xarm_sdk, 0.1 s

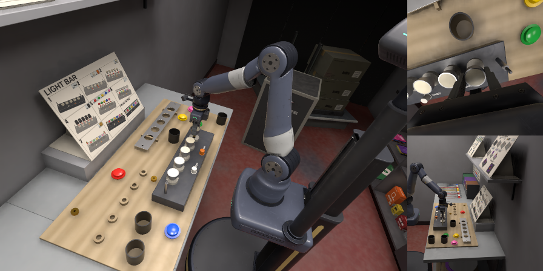R 431 -167 121, -1 0 -100, 0 -100 0, 44. Base. Camera 266 674 795, 11 -77 -63, -95 -28 17
arm.set_servo_cartesian([431.2, -167.2, 120.6, 180.0, 0.3, 0.1])
arm.set_gripper_position(337)
base.move(0.0, 0.0, 0.0)

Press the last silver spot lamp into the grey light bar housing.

arm.set_servo_cartesian([431.1, -167.7, 113.9, 179.9, 0.3, 0.1])
arm.set_gripper_position(228)
base.move(0.0, 0.1, 0.0)
